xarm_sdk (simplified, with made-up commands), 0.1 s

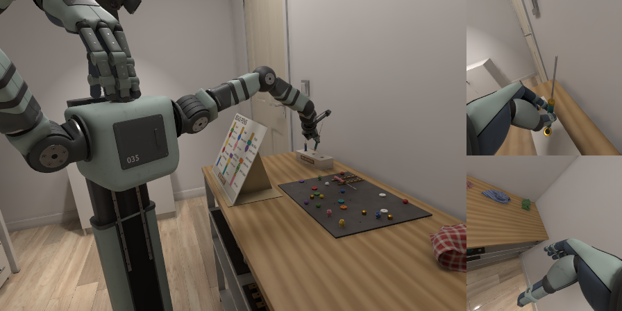R 516 -220 467, 0 0 -100, 100 0 0, 81, tips 13 -10 103, 18 89 104, 3 90 105, -11 90 102. L 150 849 111, 23 47 -85, 89 -45 -1, 1, tips 13 -30 104, 14 -48 106, 6 -38 53, -8 -36 47. Base. Camera 886 -377 482, -70 65 -28, 70 71 -9
right.set_servo_cartesian([516.4, -220.0, 466.9, -179.9, 0.1, 90.0])
right.set_gripper_position(850)
right.move_thumb(12.5, -10.3, 103.3)
right.move_index(17.8, 89.0, 104.3)
right.move_middle(3.3, 89.6, 105.3)
right.move_ring(-10.6, 89.9, 102.2)
left.set_servo_cartesian([150.5, 848.7, 110.5, -179.4, -31.4, 63.2])
left.set_gripper_position(7)
left.move_thumb(12.9, -29.7, 104.2)
left.move_index(13.6, -48.0, 105.8)
left.move_middle(5.7, -38.0, 53.0)
left.move_ring(-8.3, -35.5, 47.4)
base.move(0.0, 0.0, 0.0)

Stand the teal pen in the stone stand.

right.set_servo_cartesian([516.4, -220.0, 467.0, -179.9, 0.0, 90.0])
left.set_servo_cartesian([149.5, 847.3, 108.2, -179.5, -30.9, 63.2])
left.set_gripper_position(0)
left.move_thumb(14.2, -41.6, 100.7)
left.move_index(15.4, -35.2, 101.6)
left.move_middle(5.7, -38.0, 52.8)
left.move_ring(-8.3, -34.7, 48.1)
